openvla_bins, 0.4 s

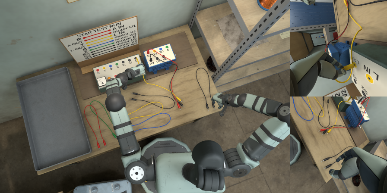R 415 48 1322, 18 50 85, -54 -67 51, 17, tips 13 19 104, 12 60 105, 6 36 62, -8 34 55. L -36 -184 1395, -3 -53 85, -100 9 2, 0, tips 12 -29 105, 14 -44 106, 5 -37 58, -8 -34 52. Base. Camera 2268, 0 -24 -97

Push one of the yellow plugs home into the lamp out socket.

128 128 128 128 128 128 54 128 128 128 128 128 128 128 128 128 128 128 128 128 128 128 128 128 128 0 128 126 128 129 130 127 128 128 126 128 128 126 128 128 128
